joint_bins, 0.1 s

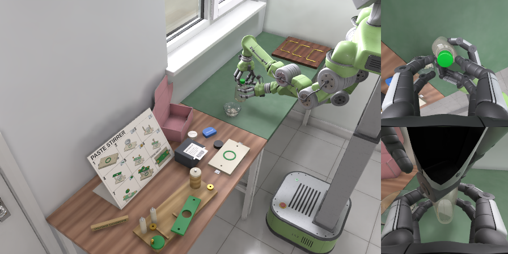R joints -22 -14 15 97 -13 -36 123, 601 -42 101, 92 16 -35, 17 -99 0, 40, tips 18 -28 146, 18 28 146, -18 28 146, -18 -28 146. L joints -24 28 57 18 132 131 -152, 589 -29 171, 0 0 -100, -63 -78 0, 39, tips 19 27 146, 18 -27 146, -18 -27 147, -18 27 147. Torso joints 704. Base. Camera -59 1509 1275, 41 -62 -67, -83 -56 0

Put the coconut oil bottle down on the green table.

128 128 128 128 128 128 128 51 128 128 128 128 128 128 128 128 128 128 128 128 127 128 124 134 125 132 154 78 128 128 128 128 128 128 128 128 128 128 128 128 128 128 128 128
